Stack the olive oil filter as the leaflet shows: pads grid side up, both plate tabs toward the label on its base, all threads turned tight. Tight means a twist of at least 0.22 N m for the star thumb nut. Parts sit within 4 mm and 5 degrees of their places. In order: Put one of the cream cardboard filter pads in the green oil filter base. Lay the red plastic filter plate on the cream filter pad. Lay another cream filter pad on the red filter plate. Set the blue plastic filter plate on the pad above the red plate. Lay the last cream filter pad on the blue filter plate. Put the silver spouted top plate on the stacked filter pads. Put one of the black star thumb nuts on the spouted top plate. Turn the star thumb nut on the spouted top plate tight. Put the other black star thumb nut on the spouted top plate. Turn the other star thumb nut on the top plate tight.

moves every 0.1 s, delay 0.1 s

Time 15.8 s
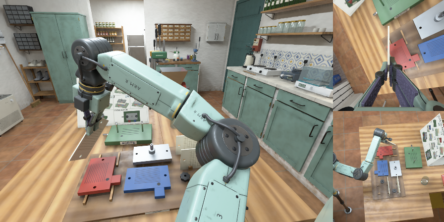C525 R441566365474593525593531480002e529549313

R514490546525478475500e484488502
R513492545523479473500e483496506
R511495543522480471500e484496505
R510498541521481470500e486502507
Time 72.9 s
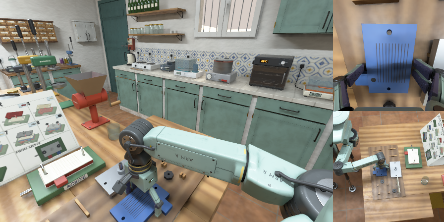C525 R483618332500600500424500565114e562561289

R500500500500501500460
R500500500500501500460
R500500500500500500460
R500500500500500500460
R500500500500500500460
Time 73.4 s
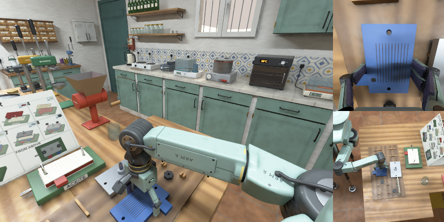C525 R483618332500600500425500566100e562561288

R500500500500500500490
R500500500500500500490
R500500500500500500490
hold
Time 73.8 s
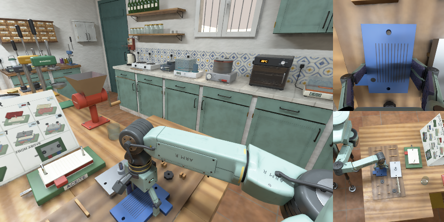C525 R483618332500600500425500566099e562561288

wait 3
R500496500
R500492500
R499484501
R497477501502500500500
